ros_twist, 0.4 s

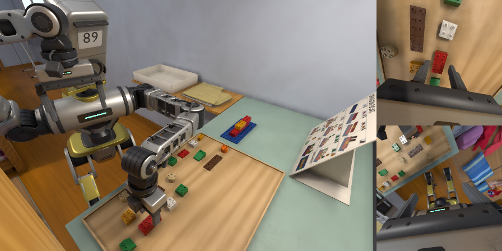R 271 -45 319, 0 0 -100, 0 -100 0, 110. L 488 30 57, 0 0 -100, 96 27 0, 46. Base. Camera 793 -50 563, -69 47 -56, 56 83 1

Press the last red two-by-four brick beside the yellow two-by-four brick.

right_twist: {linear: {x: 0.000, y: 0.000, z: 0.000}, angular: {x: 0.00, y: 0.00, z: 0.00}}
right_gripper: {position: 0.110}
left_twist: {linear: {x: -0.002, y: 0.002, z: -0.063}, angular: {x: 0.00, y: 0.00, z: 0.00}}
left_gripper: {position: 0.046}
cmd_vel: {linear: {x: 0.000, y: 0.000}, angular: {z: 0.000}}
